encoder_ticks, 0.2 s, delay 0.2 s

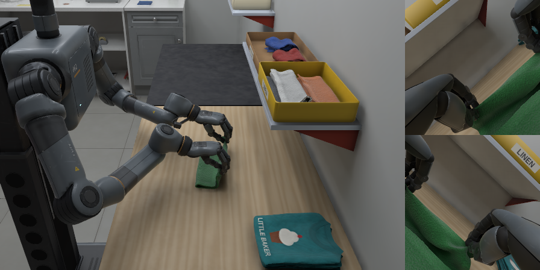R joints 21 40 -62 112 -28 -67 82, 553 -76 68, 47 -4 -88, 88 3 47, 0, tips 17 50 119, 24 54 125, 6 58 126, -13 49 121. L joints 5 30 -38 111 -20 -45 51, 575 112 61, 45 -4 -89, -87 18 -45, 0, tips 18 -44 121, 25 -60 125, 6 -58 125, -13 -51 121. Torso joints 681. Base. Camera 477 -1061 782, 1 86 -51, 100 -1 0
2291,2507,1348,3321,1734,1285,2975,0,17,50,119,24,54,125,6,58,126,-13,49,121,2100,2391,1612,3306,1816,1533,2626,0,18,-44,121,25,-60,125,6,-58,125,-13,-51,121,681,0,0,2048

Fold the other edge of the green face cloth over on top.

2236,2514,1303,3308,1541,1291,3083,0,22,74,105,22,33,114,6,43,119,-13,49,121,1970,2345,1649,3294,1581,1682,2726,0,22,-73,104,23,-36,115,6,-46,119,-13,-51,121,680,0,0,2048
